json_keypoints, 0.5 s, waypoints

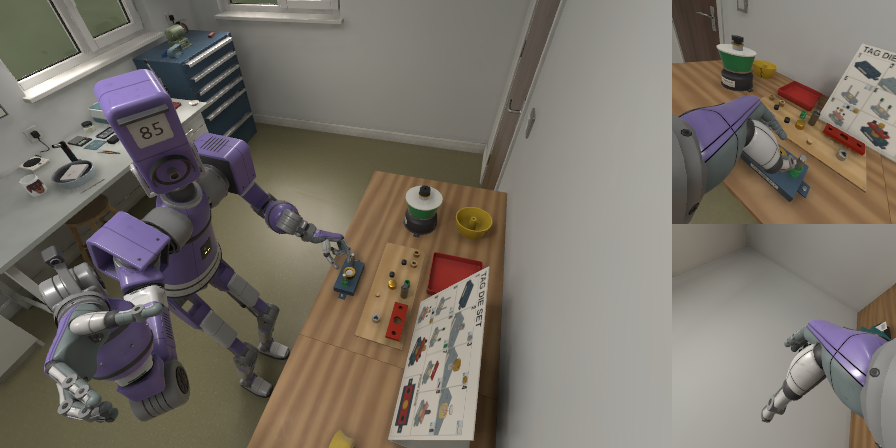R 409 -428 629, 97 20 16, 19 -98 8, 96, tips 15 -12 123, 21 106 124, 4 106 125, -13 107 122. L 452 145 98, 55 -48 -68, -65 -76 0, 17, tips 15 -24 124, 15 -70 126, 7 -43 72, -10 -40 65. Base. Camera 728 -493 1009, -28 63 -72, 94 34 -7
{"right": {"points": [293.6, -452.6, 609.0, 398.4, -371.6, 624.1, 420.6, -485.1, 633.0], "thumb": [15.0, -12.0, 123.1], "index": [21.1, 105.6, 124.2], "middle": [4.0, 106.3, 125.3], "ring": [-12.5, 106.7, 121.6]}, "left": {"points": [386.1, 201.8, 180.0, 440.4, 130.8, 97.9, 464.4, 158.7, 97.8], "thumb": [15.3, -24.5, 124.4], "index": [15.3, -69.9, 125.6], "middle": [6.7, -42.6, 72.2], "ring": [-9.9, -40.2, 65.3]}, "base": [0.0, 0.0, 0.000]}

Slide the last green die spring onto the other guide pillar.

{"right": {"points": [294.0, -452.4, 609.0, 398.8, -371.5, 624.0, 421.0, -485.0, 632.9]}, "left": {"points": [487.3, 244.3, 160.3, 543.9, 170.5, 82.2, 568.3, 198.8, 82.2], "thumb": [15.4, -24.2, 124.4], "index": [15.3, -69.8, 125.5], "middle": [5.7, -43.6, 74.2]}, "base": [0.0, 0.2, 0.000]}
